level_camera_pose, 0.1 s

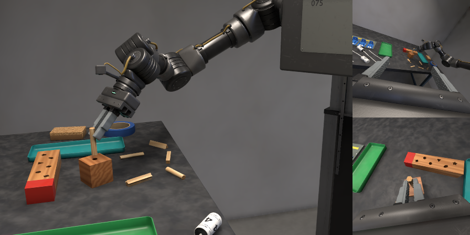R -206 293 911, -54 71 -45, -65 -1 76, 12. L 373 114 747, -98 14 14, 11 -19 98, 110. Camera 418, -1 27 96, 100 3 0
R448573478446571455435499576012 L593529437402514514511481598110

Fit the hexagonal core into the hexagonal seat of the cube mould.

R448574478446571455435499576000
